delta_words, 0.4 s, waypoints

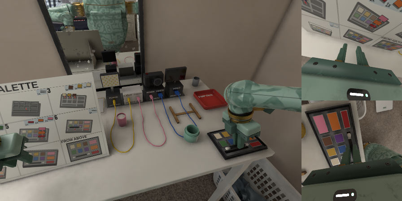R 320 446 310, 26 95 -14, 24 -21 -95, 9. L -366 382 208, -10 95 28, 95 1 31, 29. Base. Camera 488, 0 62 78, 100 0 0

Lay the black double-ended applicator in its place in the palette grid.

R right 1 down 9 near 3 close 9 L right 0 B500500500
